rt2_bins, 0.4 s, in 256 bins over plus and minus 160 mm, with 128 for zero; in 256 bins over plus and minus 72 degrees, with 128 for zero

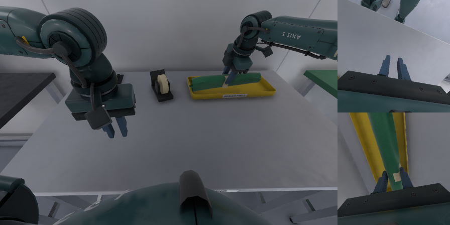R 641 -160 89, 26 6 -96, -93 -26 -26, 32. L 290 163 122, -1 1 -100, -28 96 1, 20. Base. Head 8 45. Camera 110 11 390, 70 10 -71, 14 -99 0

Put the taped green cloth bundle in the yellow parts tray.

0 174 106 116 133 116 123 255 128 128 128 128 128 128 208 128 128 128 128 128
